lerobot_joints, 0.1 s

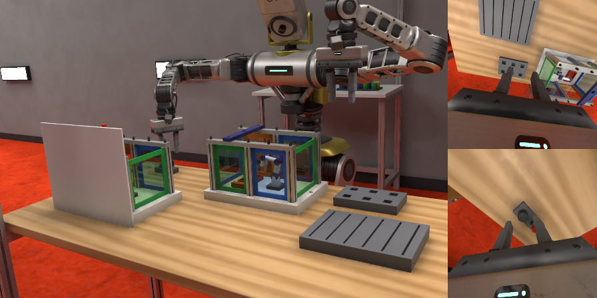R joints 92 77 -104 120 -96 79 -27, 353 -328 85, 0 0 -100, 94 -34 0, 42. L joints 115 74 -88 99 -78 115 38, 380 396 315, 0 -1 -100, 17 -99 1, 38. Torso joints 420. Base. Camera 1346 961 477, -68 -69 -24, -70 71 -7
{"right_j1.pos": 91.7, "right_j2.pos": 77.0, "right_j3.pos": -104.3, "right_j4.pos": 120.1, "right_j5.pos": -96.1, "right_j6.pos": 79.1, "right_j7.pos": -26.7, "right_grip.pos": 38, "left_j1.pos": 115.3, "left_j2.pos": 73.7, "left_j3.pos": -87.6, "left_j4.pos": 99.1, "left_j5.pos": -77.6, "left_j6.pos": 114.9, "left_j7.pos": 38.1, "left_grip.pos": 34, "t1.pos": 419.9, "forward.pos": 0.0, "left.pos": 0.0, "turn_left.pos": 0.0}

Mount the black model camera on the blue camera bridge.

{"right_j1.pos": 91.7, "right_j2.pos": 77.0, "right_j3.pos": -104.3, "right_j4.pos": 120.1, "right_j5.pos": -96.1, "right_j6.pos": 79.1, "right_j7.pos": -26.7, "right_grip.pos": 38, "left_j1.pos": 115.3, "left_j2.pos": 73.8, "left_j3.pos": -87.6, "left_j4.pos": 98.7, "left_j5.pos": -78.2, "left_j6.pos": 115.2, "left_j7.pos": 37.4, "left_grip.pos": 34, "t1.pos": 419.9, "forward.pos": 0.0, "left.pos": 0.0, "turn_left.pos": 0.0}
